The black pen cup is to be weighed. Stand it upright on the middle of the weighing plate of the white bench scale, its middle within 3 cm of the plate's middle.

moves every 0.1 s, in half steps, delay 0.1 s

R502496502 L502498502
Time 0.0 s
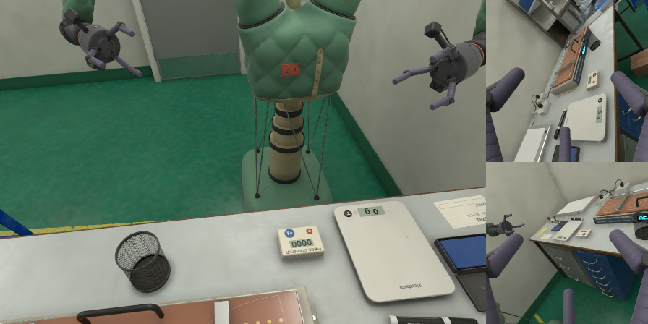C544 R426566414574507433434492425102e421489482 L588577388414507449454535582102e642495461

R503500491503500504500
R506508473506502509500
R509518444513504518500
R514528415519508527500
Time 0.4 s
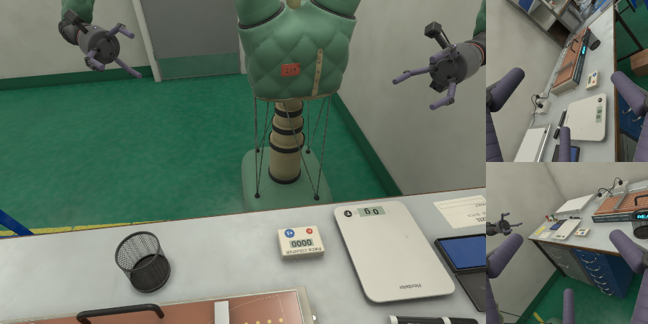C544 R426567411574510433434492425102e421489481 L588577388414507449454535582102e642495461

R517536392524510535500
R517540382527512540460
R516542378527514542460
R514542376527514542460 L501496504
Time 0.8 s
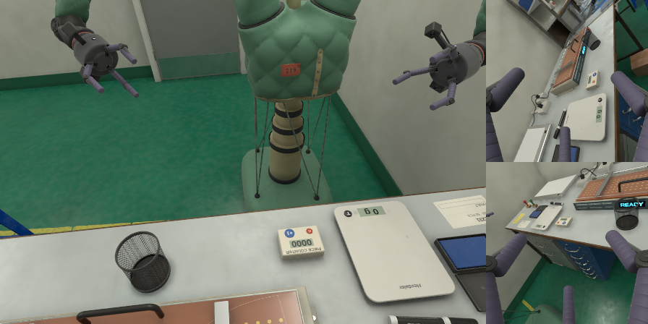C544 R428574394567532433432490427088e425486475 L588577388414507449454535582102e642495461

R514544378527516542470
R514544378527518542500
R514544378527518542500
R515544380527520542500
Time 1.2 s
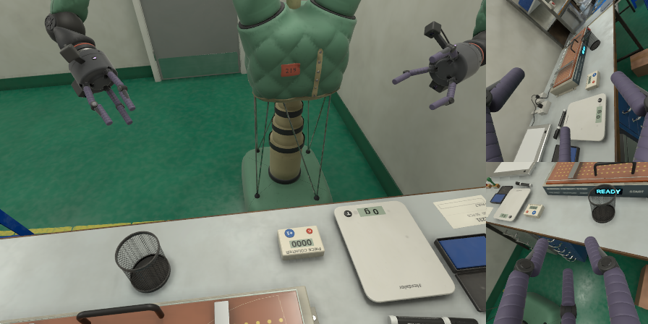C544 R430582374552556435429485431050e431485466 L588577388414507449454535582102e642495461

R513544380525520542500
R513544384525522542500
R510540389523522541500
R510538399520520537500
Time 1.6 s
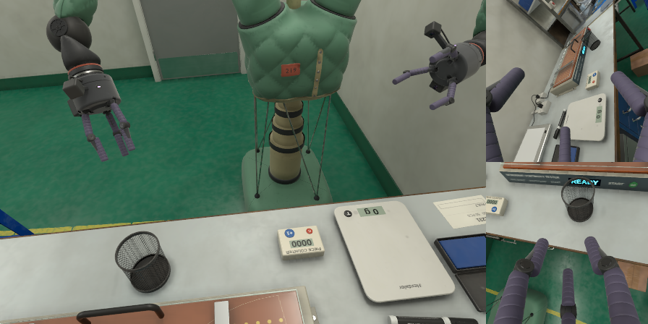C544 R432590354531575441427480435050e438487454 L588577388414507449454535582102e642495461

R509534405520520533500
R510534411517520532500
R508534414517520532500
R508538416519520531500
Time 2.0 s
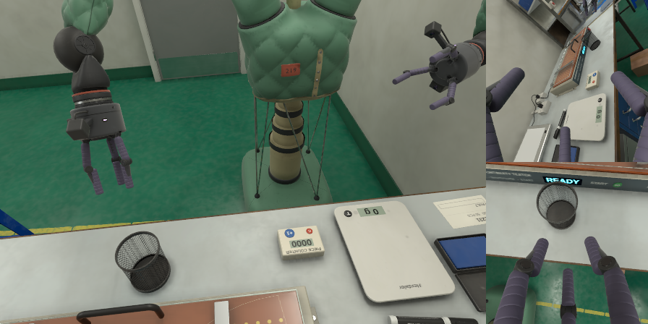C544 R433596339511585449424474440050e445494442 L588577388414507449454535582102e642495461

R508540416519520531500
R505538422519520531500
R504532439514518526500
R501522459509514519500
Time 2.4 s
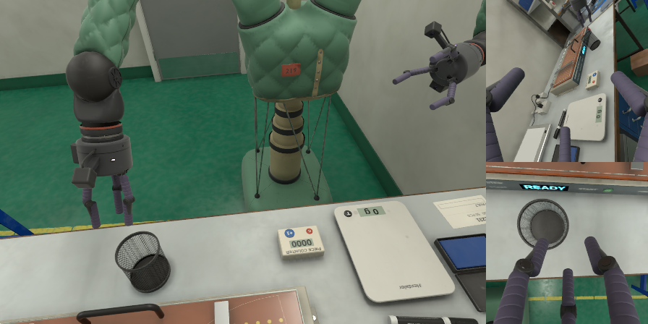C544 R435603325492591459423468444050e455508429 L588577388414507449454535582102e642495461

R499512482506508511500
hold
hold
hold
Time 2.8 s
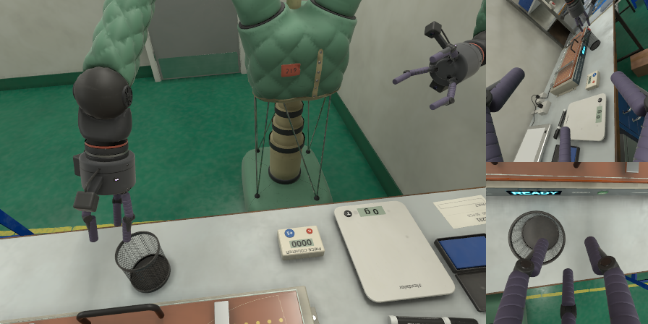C544 R435605321484591463423465447050e460517424 L588577388414507449454535582102e642495461

hold
hold
hold
R501494504
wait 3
